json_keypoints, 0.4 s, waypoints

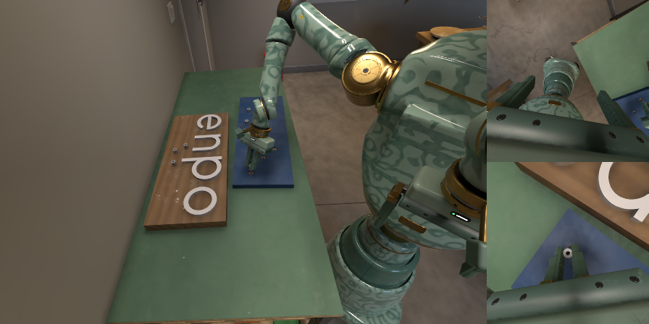R 206 -490 67, 38 0 -92, -2 -100 -1, 15. L 348 -16 333, 0 0 -100, 0 -100 0, 110. Base. Camera 635 -99 698, -49 -49 -73, -66 75 -6
{"right": {"points": [159.8, -489.8, 177.4, 206.3, -472.4, 66.7, 205.5, -507.2, 66.4]}, "left": {"points": [348.1, -16.4, 453.4, 348.0, -81.3, 333.3, 348.0, 48.7, 333.4]}, "base": [0.0, 0.0, 0.000]}

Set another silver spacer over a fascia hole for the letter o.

{"right": {"points": [160.8, -504.0, 161.9, 207.1, -482.2, 52.9, 206.7, -502.0, 50.6]}, "left": {"points": [348.3, -16.4, 453.6, 348.2, -81.4, 333.6, 348.2, 48.6, 333.6]}, "base": [-0.1, 0.0, 0.000]}
